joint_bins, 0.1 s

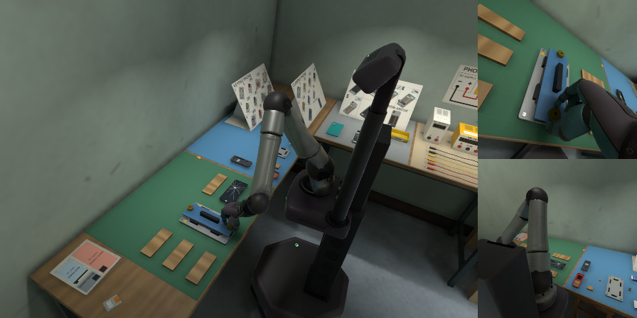R joints -24 38 51 117 105 -70 -41, 321 310 49, 0 0 -100, 94 -35 0, 21, tips 15 22 125, 15 71 126, 6 44 72, -10 40 64, -22 39 59. Torso joints 611. Base. Camera 15 1042 1012, 29 -73 -62, -91 -40 5

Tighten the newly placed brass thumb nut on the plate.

139 123 130 137 110 149 114 54 128 128 128 128 128 128 128 128 128 128 128 129 128 128 128 128 128 128 128
